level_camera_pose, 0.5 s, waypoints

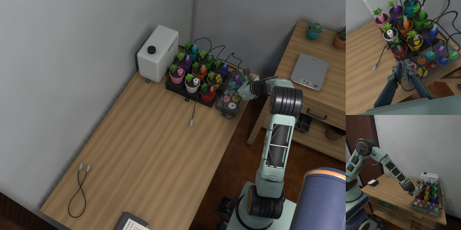R 286 1347 900, -47 79 41, 68 2 73, 12. Base. Camera 1511, 0 87 50, 100 0 0
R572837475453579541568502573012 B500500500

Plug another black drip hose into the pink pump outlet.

R574853480465576554583499556000
